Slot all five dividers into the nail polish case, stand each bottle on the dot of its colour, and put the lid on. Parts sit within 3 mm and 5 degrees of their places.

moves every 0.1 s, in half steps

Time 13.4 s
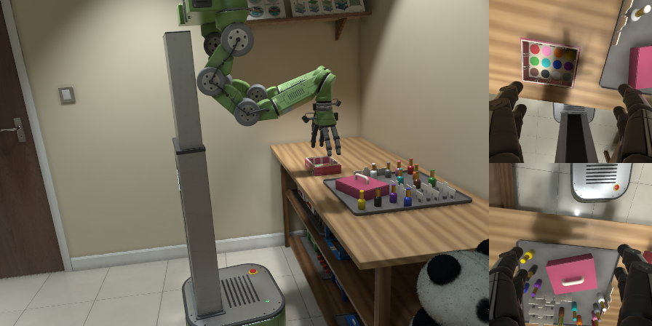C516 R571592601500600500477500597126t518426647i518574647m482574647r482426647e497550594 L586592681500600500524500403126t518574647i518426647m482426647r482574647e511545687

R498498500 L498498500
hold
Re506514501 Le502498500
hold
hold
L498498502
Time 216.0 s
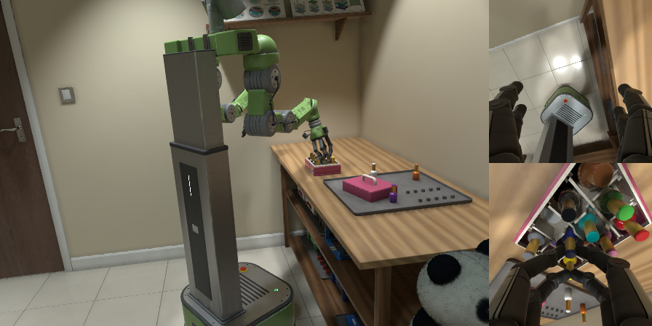C516 R590625691526594479565499576010t518487647i518514647m482506644r482493644e533569639 L509609777500600500597500477126t518574647i518426647m482426647r482574647e470566714

Rt500499500i500501500r500499500
Rt500498500i500502500m500502500r500498500
Rt500498500i500502500m500503500r500497500
Rt500494500i500505500m500507501r500494501
Rm500509502r500492502
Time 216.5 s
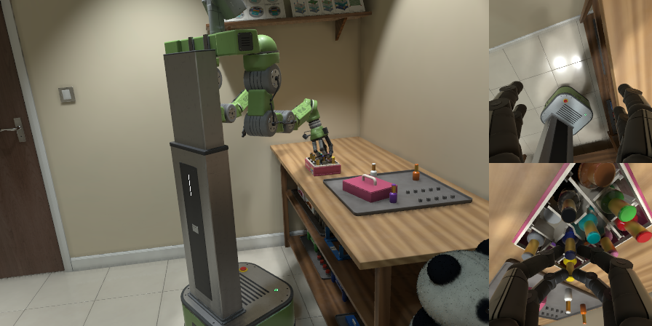C516 R591625691526594478565500576019t518482647i518518647m482511645r482488645e533569639 L509609777500600500597500477126t518574647i518426647m482426647r482574647e470566714

Rm500508502r500492502
R499496497m500506501
R499476497m500504501
R502452494t500501499i500500499r500498500
R517444468498498499500
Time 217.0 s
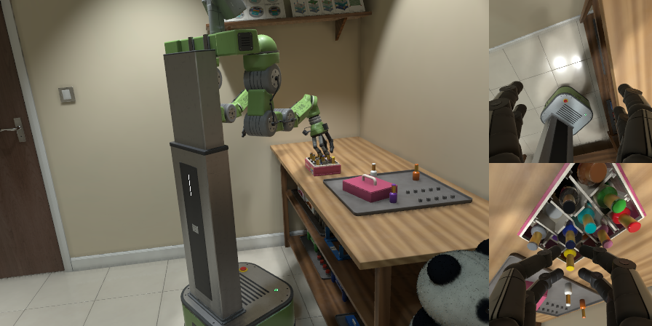C516 R591619690527594479564499577023t518481647i518520647m482519646r482481646e533567639 L509609777500600500597500477126t518574647i518426647m482426647r482574647e470566714

R538452436
R553470415498498496500
R559486405
R560498401497500498500
R562500402495500497500
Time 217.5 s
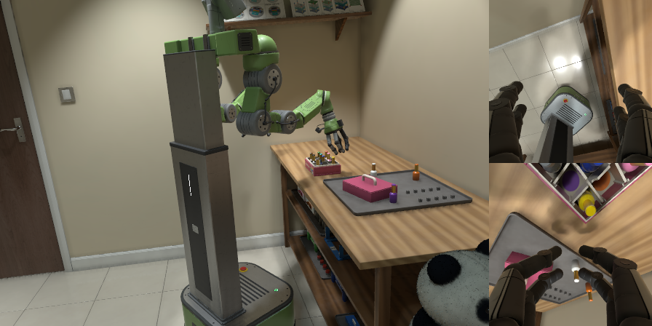C516 R606613667529593477563499577023t518481646i518520646m482519647r482481646e533568629 L509609777500600500597500477126t518574647i518426647m482426647r482574647e470566714

R560500401496498495500
R557498398496498495500
R546498396
R541500393495498497500
R533500390496498495500
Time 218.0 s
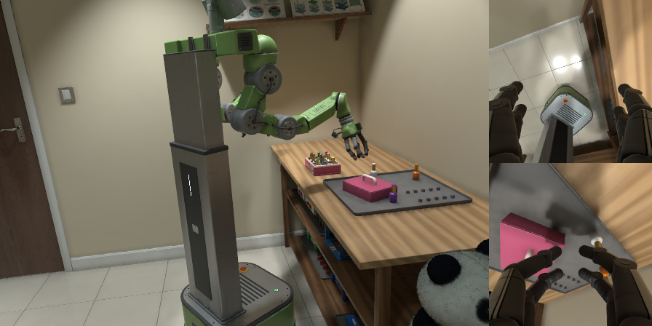C516 R619614640532592475562500579023t518481646i518520646m482519647r482481646e533571620 L509609777500600500597500477126t518574647i518426647m482426647r482574647e470566714

R527500388496498495500
R525500389
R525500389497498498500
R525498389496498495500
R524498386
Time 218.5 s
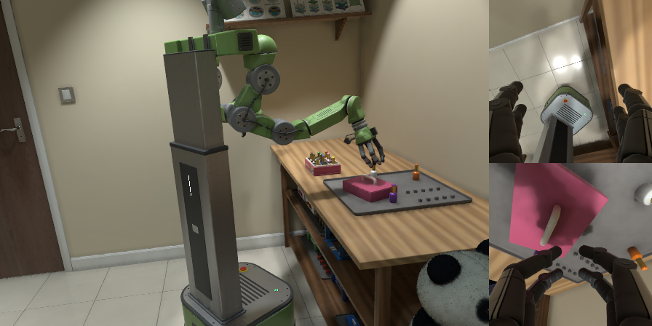C516 R626614610535590474560500580023t518481646i518520646m482519647r482481646e530575613 L509609777500600500597500477126t518574647i518426647m482426647r482574647e470566714

R523500388496500495500
R525498389496498495500
R523498395
R523498402497500498500
R517500425497500498500
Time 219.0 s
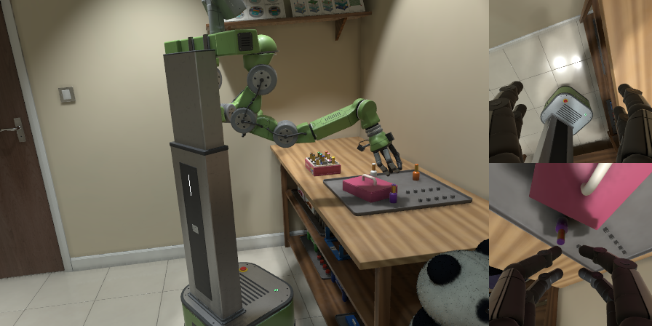C516 R632613582537589473559500580023t518481646i518520646m482519647r482481646e534576608 L509609777500600500597500477126t518574647i518426647m482426647r482574647e470566714

R509498451
R504498476
R500498493499500497500
R498498499
hold
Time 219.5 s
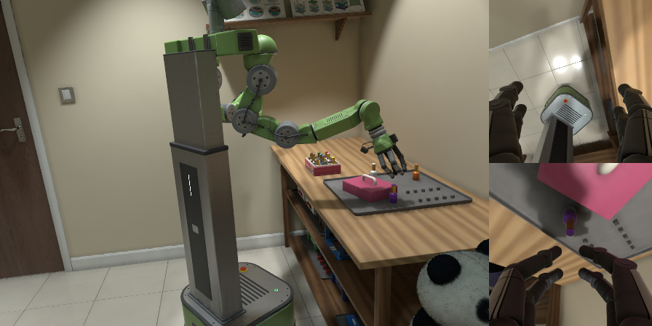C516 R633614577538588472559500581023t518481646i518520646m482519647r482481646e535576607 L509609777500600500597500477126t518574647i518426647m482426647r482574647e470566714

hold
hold
hold
R499500502
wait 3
R497510501
R497524501
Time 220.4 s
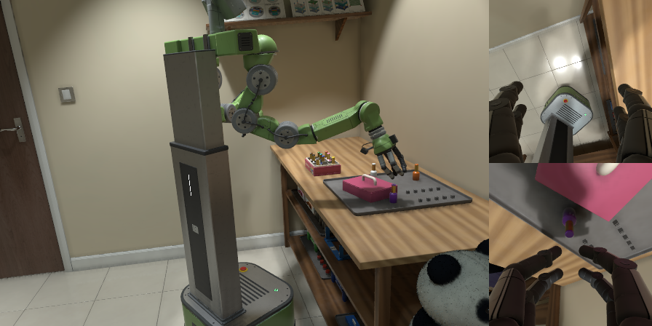C516 R633615578538588472559500581023t518481646i518520646m482519647r482481646e535577607 L509609777500600500597500477126t518574647i518426647m482426647r482574647e470566714

R498538499499500502500
R498542499
R498534499
R500524500
R498512499
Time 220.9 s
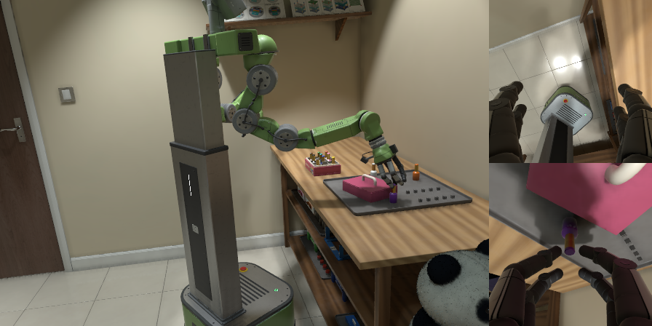C516 R633624578537588472559501581023t518481646i518520646m482519647r482481646e534580607 L509609777500600500597500477126t518574647i518426647m482426647r482574647e470566714

hold
hold
hold
R498500499t500504500i500495500m500495500r500504500
R498502499501500498500i500491500
R498502499i500496500m500495500r500504500
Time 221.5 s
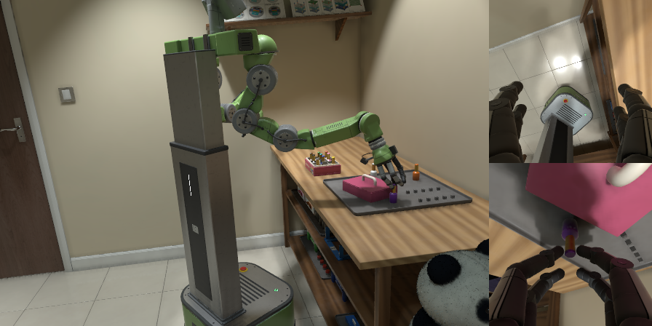C516 R633625578538588472559500581014t518484646i518515646m482515647r482484646e534580607 L509609777500600500597500477126t518574647i518426647m482426647r482574647e470566714

Rt500504500i500496500m500495500r500504500
R498500499t500504500i500497500m500496500r500504500
Rt500499500i500499500r500504500
Rt500502499i500494498m500495498r500505498
Rt500507497i500488495m500490495r500510496
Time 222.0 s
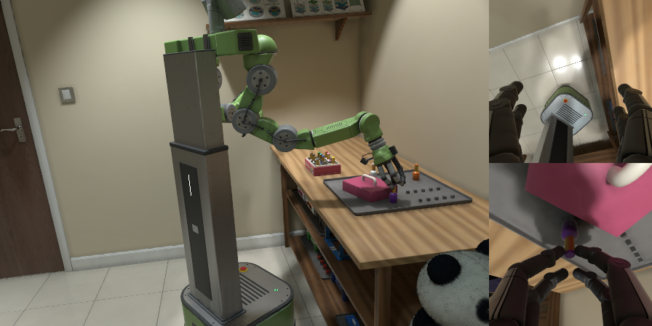C516 R633625578538588472559500581012t518485646i518513646m482509646r482490645e534580607 L509609777500600500597500477126t518574647i518426647m482426647r482574647e470566714

Rt500511496i500484493m500486493r500513494
Rt500511495
Rt500512495i500484493m500490495r500510495
Rm500490496r500509496
Rt500511496
